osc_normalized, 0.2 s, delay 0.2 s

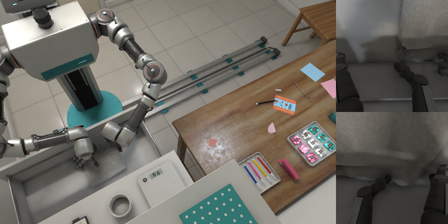R 464 -104 619, -29 -1 -96, 18 -98 -4, 82, tips 0 -10 145, 23 100 132, 0 89 139, -23 99 132. L 465 43 648, -29 0 -96, -12 -99 3, 96, tips 0 13 145, 23 -100 132, 0 -100 131, -23 -100 132. Base. Camera 1050 30 1857, -42 25 -87, 51 86 1

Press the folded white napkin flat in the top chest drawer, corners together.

[0.001, 0.000, 0.025, 0.000, 0.000, 0.000, -0.32, 0.000, 0.000, 0.000, 0.000, 0.000, 0.000, 0.000, 0.000, 0.000, 0.000, 0.000, 0.000, 0.110, 0.017, 0.036, 0.013, -0.009, 0.184, -0.52, 0.000, 0.000, 0.000, 0.000, 0.000, 0.000, 0.000, 0.000, 0.000, 0.000, 0.000, 0.000, 0.000, 0.000, 0.000]
